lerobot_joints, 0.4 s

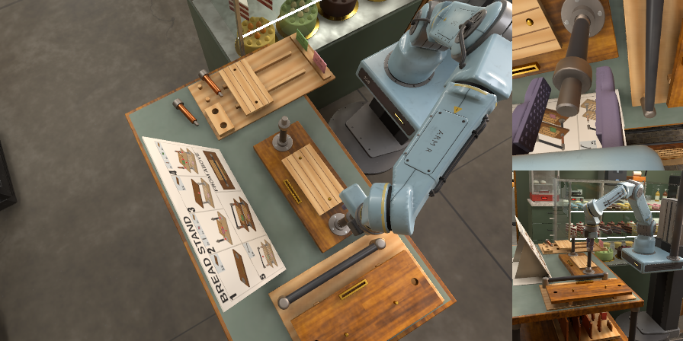R joints -43 45 -17 69 -144 -80 -131, 574 349 169, 0 0 -100, 0 100 0, 43. Torso joints 523. Base. Camera 799 329 853, -11 -30 -95, -87 49 -5
{"j1.pos": -43.3, "j2.pos": 44.5, "j3.pos": -17.3, "j4.pos": 69.4, "j5.pos": -144.3, "j6.pos": -80.1, "j7.pos": -131.2, "grip.pos": 60, "t1.pos": 523.1, "forward.pos": 0.0, "left.pos": 0.0, "turn_left.pos": 0.0}

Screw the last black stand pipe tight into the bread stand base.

{"j1.pos": -43.4, "j2.pos": 44.9, "j3.pos": -17.3, "j4.pos": 70.4, "j5.pos": -144.7, "j6.pos": -78.5, "j7.pos": -132.0, "grip.pos": 60, "t1.pos": 523.0, "forward.pos": -0.1, "left.pos": 0.0, "turn_left.pos": 0.0}
